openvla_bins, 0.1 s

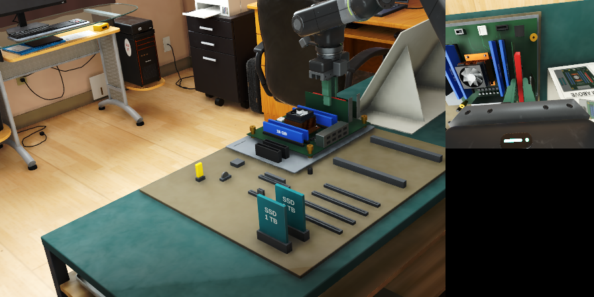R 286 -130 1561, 10 90 43, 73 -36 58, 12. Base. Camera 670, -10 -90 -43

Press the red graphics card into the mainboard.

128 128 128 128 128 128 63 128 128 128
